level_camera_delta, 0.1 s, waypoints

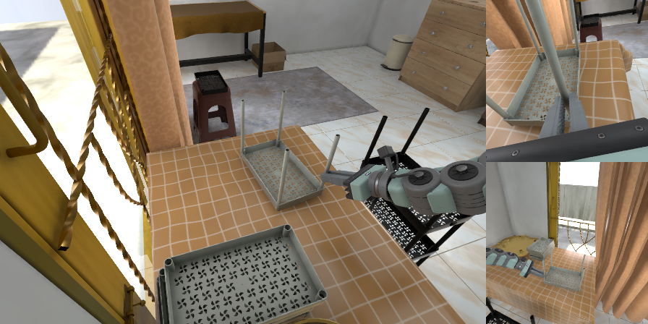R 250 524 514, -52 52 68, 80 0 60, 11. Base. Camera 614, 1 68 74, 100 -1 0

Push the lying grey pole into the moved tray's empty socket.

R501502499502500501489 B500500500
